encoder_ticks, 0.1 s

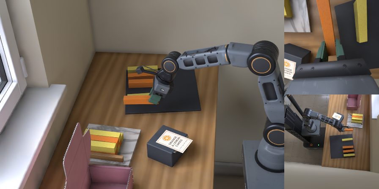R joints 15 11 99 9 47 -22, 546 -106 108, 42 1 -91, 4 -100 1, 23. Torso joints 333. Camera 388 1377 1292, 11 -78 -61, -99 -9 -6
2218,2167,3176,2155,2582,1794,23,333

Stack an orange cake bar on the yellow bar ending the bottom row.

2144,2177,3139,2094,2601,1936,22,333
